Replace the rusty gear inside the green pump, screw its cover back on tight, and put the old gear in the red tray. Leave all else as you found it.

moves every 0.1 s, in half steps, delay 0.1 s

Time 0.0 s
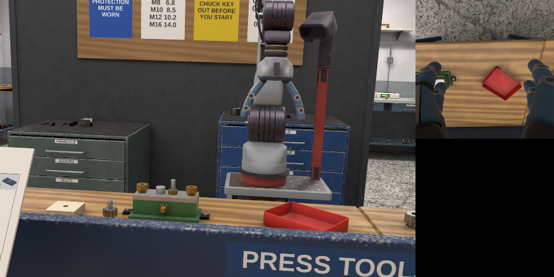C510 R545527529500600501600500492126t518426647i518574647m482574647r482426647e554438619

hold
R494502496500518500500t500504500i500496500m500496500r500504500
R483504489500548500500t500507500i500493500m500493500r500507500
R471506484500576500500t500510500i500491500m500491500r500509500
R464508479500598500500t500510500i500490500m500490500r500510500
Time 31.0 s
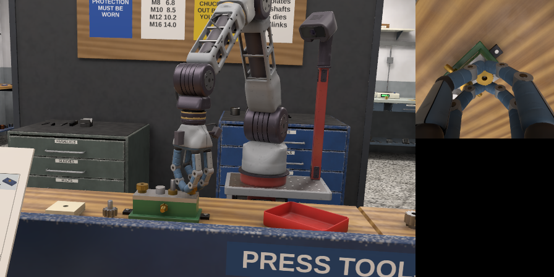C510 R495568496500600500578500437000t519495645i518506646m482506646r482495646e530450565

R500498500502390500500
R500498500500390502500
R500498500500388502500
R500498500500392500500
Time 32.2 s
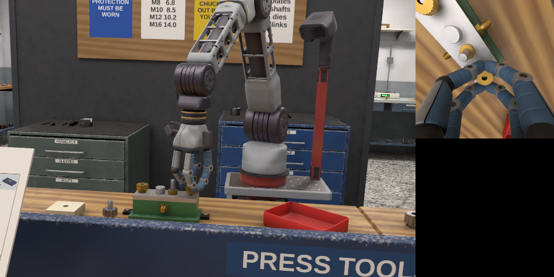C510 R495568496500600500563500578000t519494645i518506646m482506646r482494646e530450565

R500494500500508500500t499494501i500505500m500505500r500495500
R500490500500516500500t499492501i500508501m500508501r500491501
R498482500500536500500t499492501i500509501m500508501r500491501
R500478500500556500500t500494501i500507501r500493501
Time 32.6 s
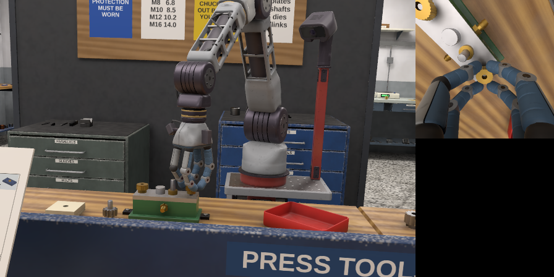C510 R495566496500600500570500571008t518487647i518512646m482512647r482488646e530450565

R500484500500574500500t500499500i500503500m500502500r500498500
R500492500500586500500i500500499
R500498500500590500500i500499500
R500500500500592500500r500501500
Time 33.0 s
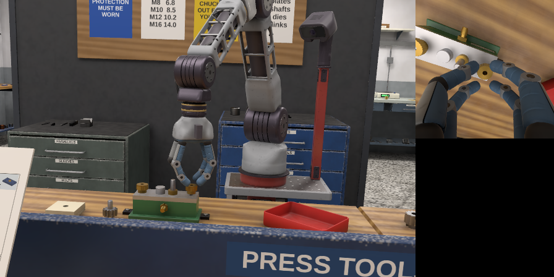C510 R495563496500600500598500522015t518485647i518515646m482515647r482484647e531449566

R500502500500592498500
R500500500500592498500
R500500500500592500500
R500502500500590500500
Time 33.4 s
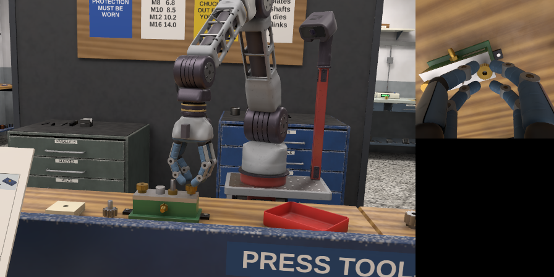C510 R495563496500600500589500455014t518485647i518515647m482515647r482485647e531449566

R500512500500580500500
R500520500500568500500
R500520500500546500500
R500514500500526500500
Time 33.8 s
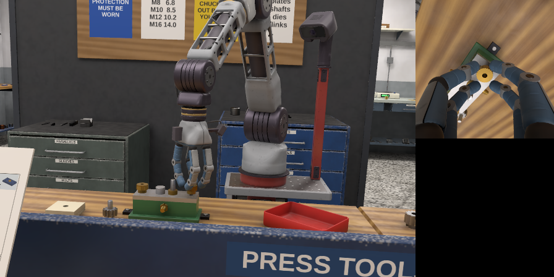C510 R495566496500600500552500414014t518485647i518515647m482515647r482485647e530449565

R500508500500512500500
hold
hold
Rt500502500i500498500m500498500r500502500
Rt500505500i500495500m500494500r500505500
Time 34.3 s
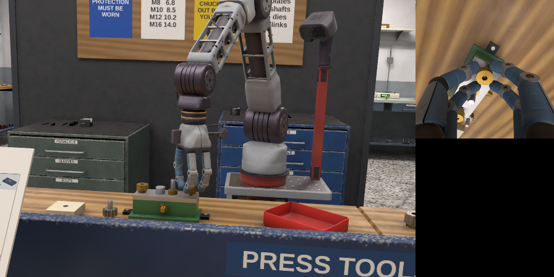C510 R495568496500600500545500410014t518485647i518515647m482515647r482485647e530450564

R500502500500498500500t500505500i500495500r500506500
R500502500500496500500t500505500i500494500m500494500r500506500
R500500500500494500500t500505500i500494500m500494500r500506500
R500500500500490500500t501500500i500494500m500499500r500506500
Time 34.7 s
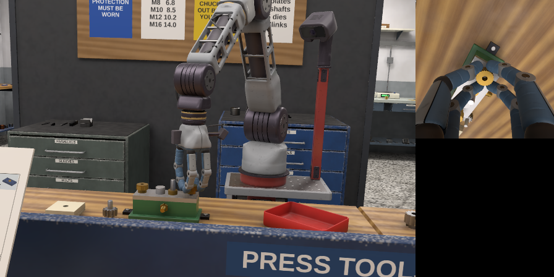C510 R495568496500600500546500411003t518491647i518510647m482509647r482491647e530450564

R500500500500474500500t500504498i500494497m500493497r500507497
R500500500500454500500t500510495i500486492m500485492r500515492
R500500502500430500500t500515492i500478487m500478487r500522486
R500498502500412500500t500514493m500478488r500522487
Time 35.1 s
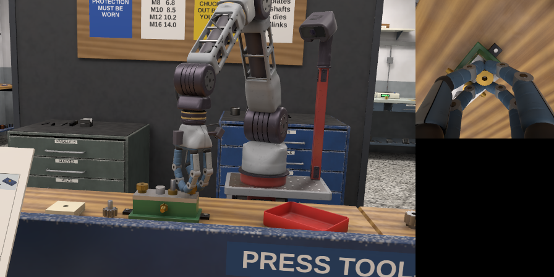C510 R495568496500600500568500426000t519494646i518507646m482506646r482494647e530450564

R500498500500402500500t499513493i500478488m500478488
R500498500500400500500r500522488
R500498502500402500500
R500496502500402502500
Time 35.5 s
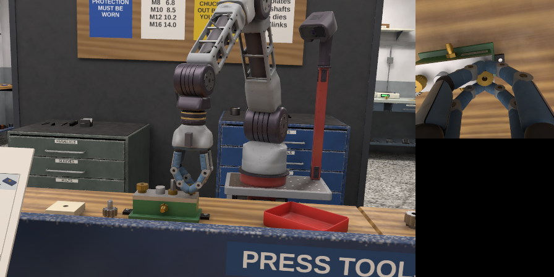C510 R495568496500600500599500489000t519495645i518506646m482505645r482494646e530450564

R500498500500400502500
R500498500500402500500
R500496500500414500500
R500498500500432500500
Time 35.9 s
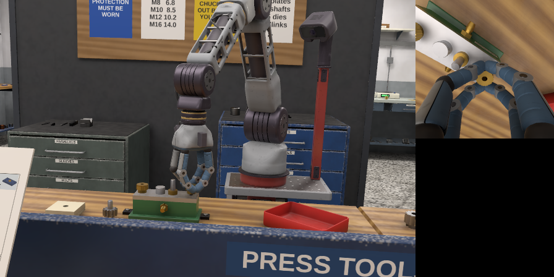C510 R495568496500600500586500551000t519495645i518506646m482505645r482494646e530450564

R500498500500462500500
R500498500500486500500
hold
hold
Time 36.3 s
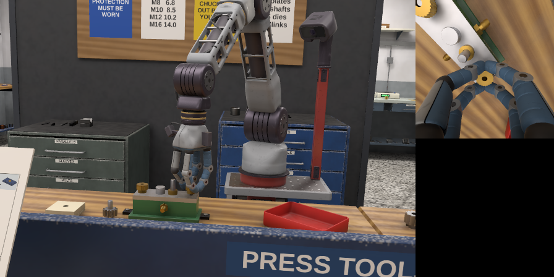C510 R495568496500600500565500576000t519495645i518506646m482505645r482494646e530450564

hold
hold
R500496500
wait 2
R500494500i500479489m500480489r500521488
Rt500505497i500488493m500489494r500513493
R500492500t500491500i500504498m500505499r500496498
R500490500t499482501i500516500m500517501r500484500
R500478500t499482502i500518501m500519501r500482501
R500470502500506500500i500516501m500517501r500484501
